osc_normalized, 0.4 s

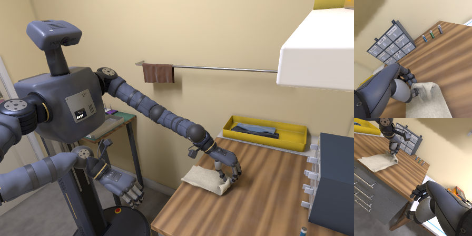R 463 -178 215, 13 17 -98, 99 4 13, 34, tips 15 23 124, 21 71 125, 4 71 125, -12 72 121, -28 74 109. L 745 51 178, 16 0 -99, -99 0 -16, 13, tips 15 -33 124, 21 -61 125, 4 -61 125, -13 -61 121, -28 -62 109. Base. Camera 860 -591 768, -40 81 -44, 91 40 -8

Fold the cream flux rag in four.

[0.000, 0.000, 0.000, 0.000, 0.000, 0.000, 0.30, 0.000, 0.000, 0.000, 0.000, 0.000, 0.000, 0.000, 0.000, 0.000, 0.000, 0.000, 0.000, 0.000, 0.000, 0.000, 0.030, -0.001, 0.014, 0.000, 0.000, 0.000, 0.54, -0.001, 0.014, -0.006, 0.000, -0.026, 0.000, 0.000, -0.028, 0.003, 0.000, -0.025, 0.000, -0.004, -0.030, 0.000, 0.000, 0.000, 0.000]
